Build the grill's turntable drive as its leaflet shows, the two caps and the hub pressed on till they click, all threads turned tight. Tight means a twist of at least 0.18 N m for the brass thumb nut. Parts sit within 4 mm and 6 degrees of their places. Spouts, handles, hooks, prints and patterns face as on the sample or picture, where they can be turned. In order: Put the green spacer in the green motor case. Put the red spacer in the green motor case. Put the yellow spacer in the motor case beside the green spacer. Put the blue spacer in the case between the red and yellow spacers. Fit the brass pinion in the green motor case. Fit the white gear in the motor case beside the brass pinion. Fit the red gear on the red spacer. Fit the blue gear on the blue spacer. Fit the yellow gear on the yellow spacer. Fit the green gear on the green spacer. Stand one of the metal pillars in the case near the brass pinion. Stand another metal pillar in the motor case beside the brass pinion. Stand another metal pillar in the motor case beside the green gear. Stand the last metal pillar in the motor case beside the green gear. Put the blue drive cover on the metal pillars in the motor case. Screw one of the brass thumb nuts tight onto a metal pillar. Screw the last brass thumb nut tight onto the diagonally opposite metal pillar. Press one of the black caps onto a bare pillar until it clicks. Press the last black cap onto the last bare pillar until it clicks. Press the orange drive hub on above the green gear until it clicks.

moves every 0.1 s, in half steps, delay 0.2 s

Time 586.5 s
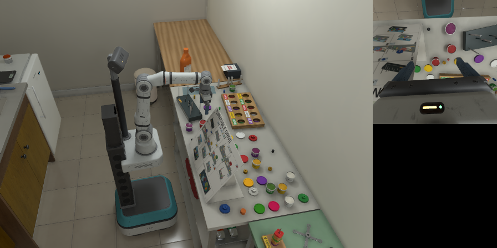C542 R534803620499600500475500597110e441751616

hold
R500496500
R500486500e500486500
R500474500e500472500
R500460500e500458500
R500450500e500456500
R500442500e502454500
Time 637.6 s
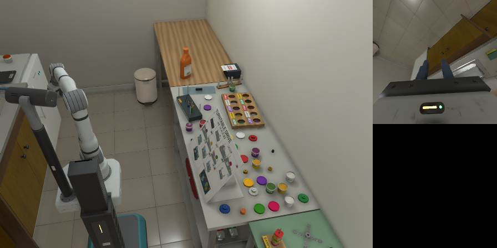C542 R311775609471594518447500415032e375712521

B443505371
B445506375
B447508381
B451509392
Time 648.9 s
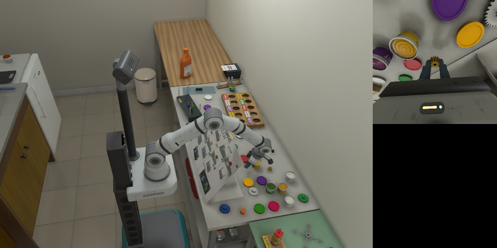C542 R600855546471595515454500411020e539748534

R470446629502522502500
R462456634502522500500
R458464634502524500500
R454472635500524500500
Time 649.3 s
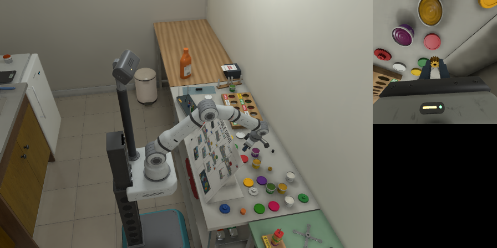C542 R597841570474595519440500420020e531741543

R452480633502524502500
R448484633502524500500
R444486630502524500500
R440490630500524500500
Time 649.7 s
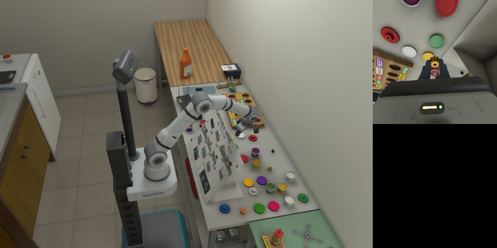C542 R588835597477595523428500431020e524737554

R437494628500524502500
R437498628502524500500
R433498627502524500500
R431500625502524500500
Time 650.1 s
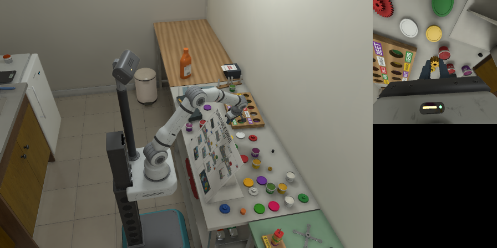C542 R576833623482595526417499444020e516735564

R429502623502524500500
R427506621502524502500
R422508618500522502500
R420510618500522500500
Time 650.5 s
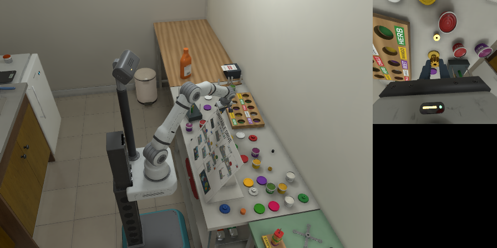C542 R563833648487595529409500459020e509736574

R418510616502524500500
R416510614502524500500
R414512610502524502500
R409514609500524500500
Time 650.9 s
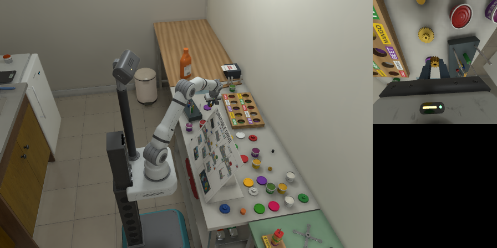C542 R547835672492595531404500474020e502739586

R407516605500524500500
R403516603502524500500
R402518597502524502500
R404518591502522502500
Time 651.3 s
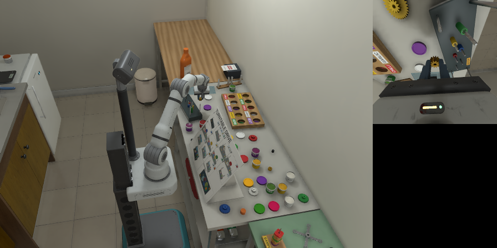C542 R530838694497595532401500490020e494746598

R411516578500520500500
R433512556500516500500
R457508534
R481502516502504502500
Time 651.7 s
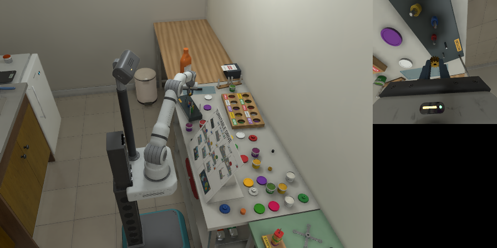C542 R511842712502595532400500505020e485755609

R493500507
hold
hold
hold
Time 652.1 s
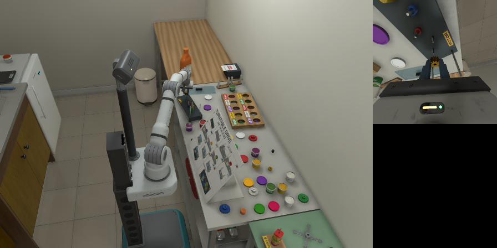C542 R505843717503595532401500510020e482758612

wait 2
R502508498
R506516495
R506524495
R504524498
R502520500
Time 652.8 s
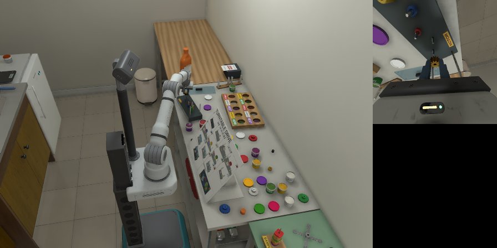C542 R505845717503595533400500510020e482758612

R500516500
R500512498
R500512498
hold
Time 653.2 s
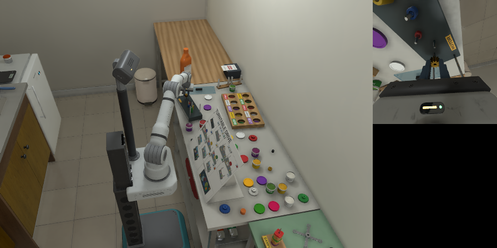C542 R506849716503595533400500510020e482760613

hold
hold
R500510500
R500520500
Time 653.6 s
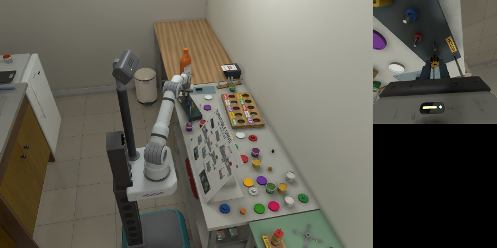C542 R506850716503594533400500510020e483760613

R500526500
R500524500
R500520500
R500518500
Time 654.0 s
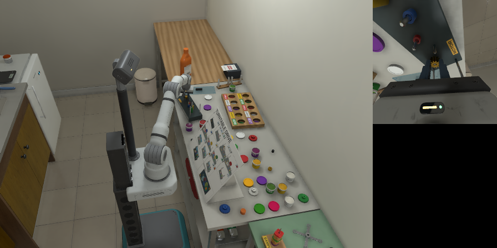C542 R506854716503594533400500510020e483761614

hold
hold
R500508500498500500510
R500500500498500500509
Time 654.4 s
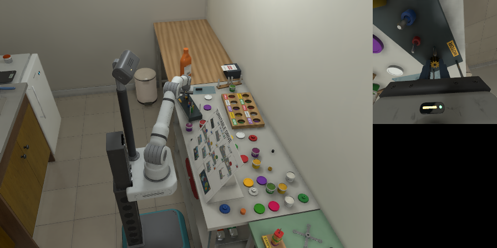C542 R506855716503594533400500510020e483762614

R500484502
R502460500500502500500
R515442493500508500500
R537432487500518500503
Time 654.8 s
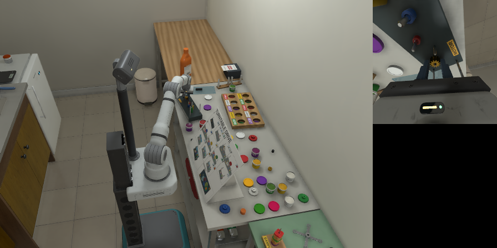C542 R506853716503595532400500510029e483762614

R572430469502536500500
R600436451502550500500
R614446429500558500500
R617454417500562500500
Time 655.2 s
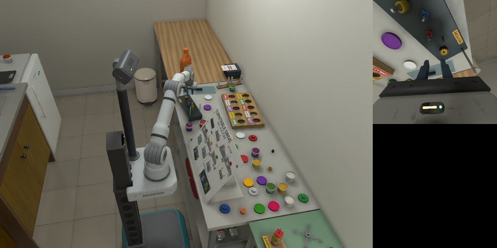C542 R515840712509594532404500527029e484756610

R612462407500562500500
R607468400500562498500
R603476392500562498500
R598482387500562498500
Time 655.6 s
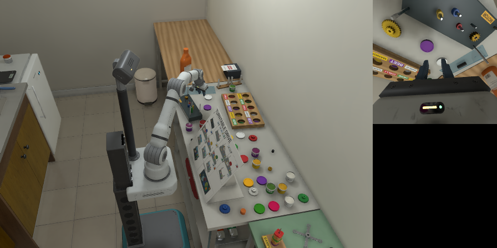C542 R538831696521594526423499564032e490747600

R594486383500562500500
R589490379500562500500
R587494376500562500500
R583496374500562498500
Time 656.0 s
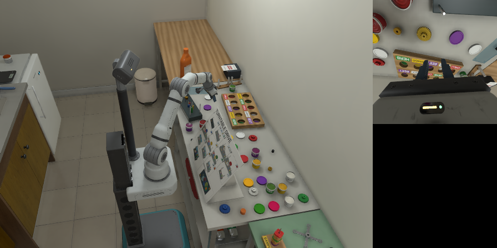C542 R558828673531594515457500590032e495739590

R579500372500562498500
R575504371498560498500
R572506367498560500500
R570508365498562500500
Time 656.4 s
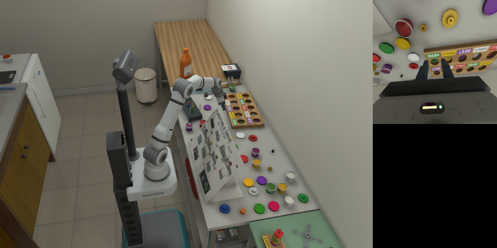C542 R574828648535594501498499600032e500735581

R566510365500562498500
R562512366500562498500
R558514364498562498500
R556514362498562500500
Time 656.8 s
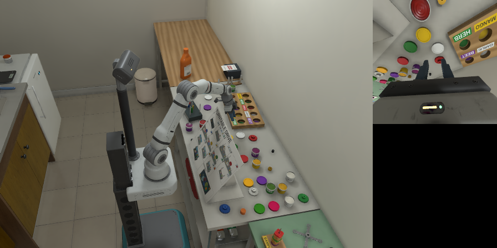C542 R588829621533593486540499592032e506733573

R552516363498560500500
R548518361498560498500
R546520361498562498500
R542520362498562498500
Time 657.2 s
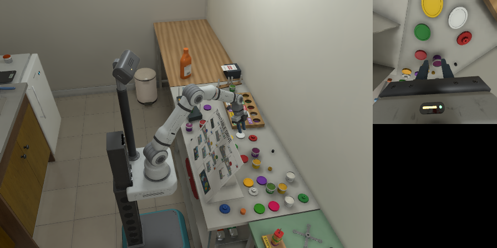C542 R598832593524593473574500567032e514734565

R537522360498562500500
R533524358498560500500
R529524359500560500500
R523528359498560500500
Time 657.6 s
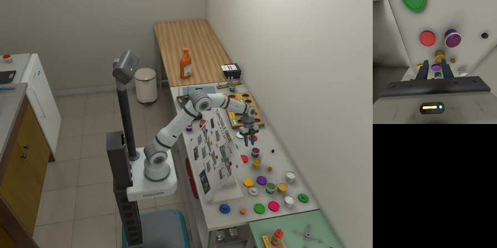C542 R606837565511593464595500530032e523737556

R517528360498562498500
R511530358498562500500
R501530359498562500500
R491532362498560500500
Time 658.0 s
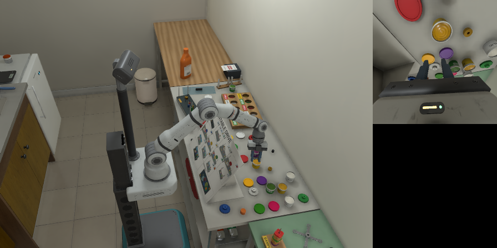C542 R611842537495593462599500487032e532742545

R479532377498554500500
R472528396500546500500
R474520430500532500500
R480512458498520500500
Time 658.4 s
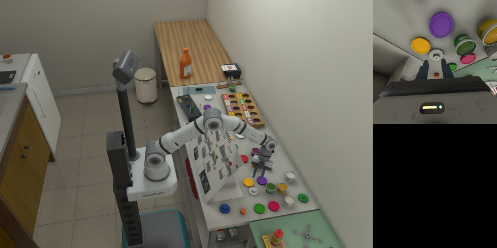C542 R608849511480592467586500450032e539748532

R488504483498510500500
R495502492
hold
hold
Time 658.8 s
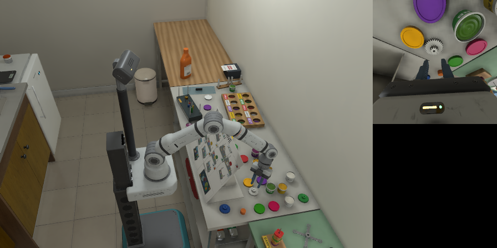C542 R605851503476592469579500439032e539749526

hold
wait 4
R498512500
R498526502
R498544502
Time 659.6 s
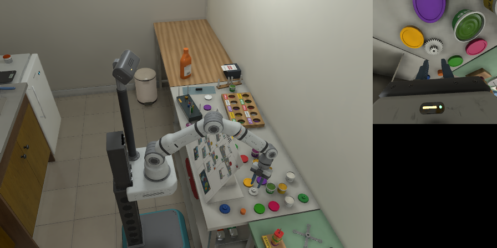C542 R605851503476592469579500439032e539749525

R500552502
R500548500
R500536500
R500518500
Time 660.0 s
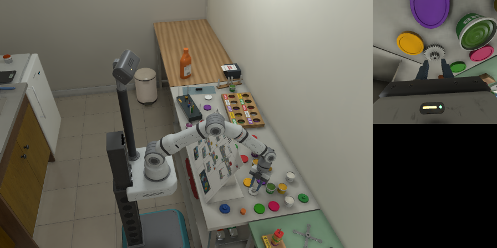C542 R605860503476592469579500439032e542752525

hold
R500500500
R500500500500500500485
hold
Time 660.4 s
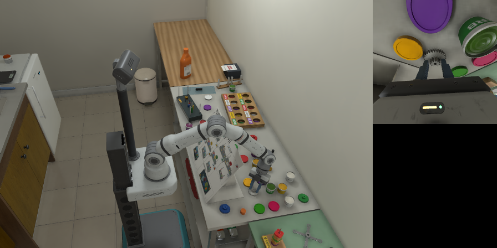C542 R605863503476592469579500439032e544754525

hold
hold
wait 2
R498484504500496500500
R495466514500492500500
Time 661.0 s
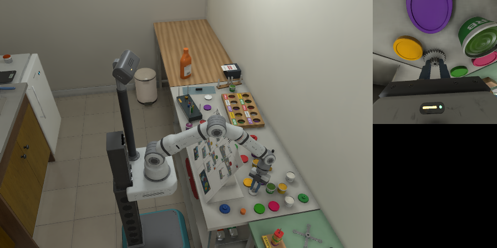C542 R605864503476592469579500439021e544754525

R492438539500478498500
R488420563500466500500
R484410588500456500500
R481414602500454500500
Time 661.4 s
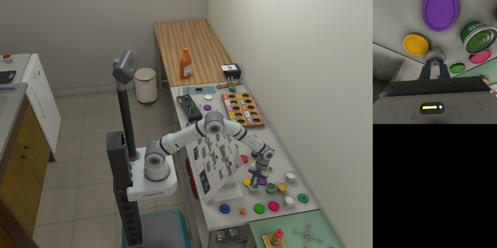C542 R604855508480592467585500447021e540750528

R480424614500452500500
R479436622500452502500
R478452631500452502500
R478464635500452500500
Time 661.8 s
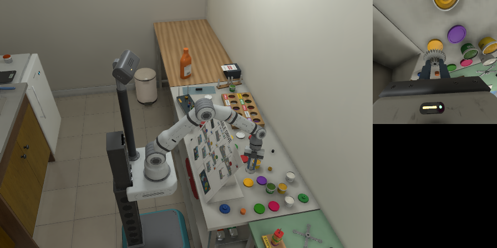C542 R600839529491592462597500477021e528737538

R476474637500452500500
R476480639500450500500
R475486639500450502500
R471490639502452500500
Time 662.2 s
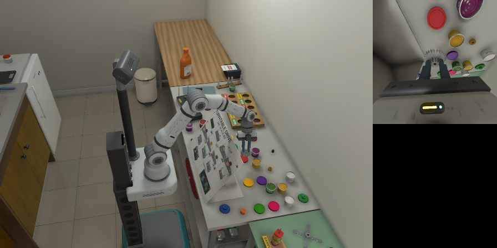C542 R596832556504592461599500511021e519732549

R469494639502452500500
R464496638502452500500
R462496638500452500500
R458496636500452500500
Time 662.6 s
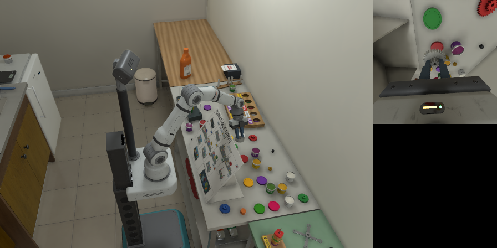C542 R590830584517592465590500544021e512730560

R454496637500450500500
R452494635502450502500
R448494633502450502500
R444496632502452500500
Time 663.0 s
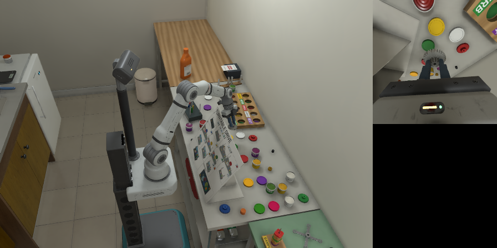C542 R582830611528592472570500571021e506731570

R438496630500452500500
R433494629500452500500
R429496627500452500500
R425496625502450500500
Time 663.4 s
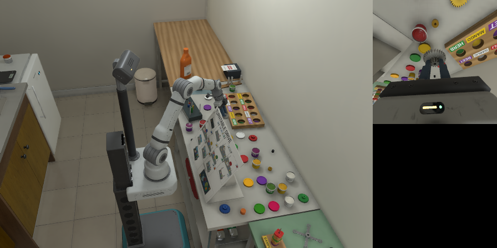C542 R570829638535592483543501590021e500733579

R419498622502450500500
R414500618500450500500
R412504614500452500500
R408506613502452500500
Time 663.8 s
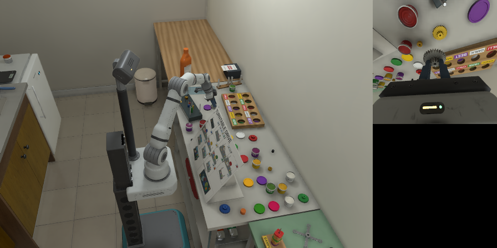C542 R555828662539592496510500600021e493736588

R401510607502452500500
R395514600500450500500
R390522594500450500500
R390528588500452502500
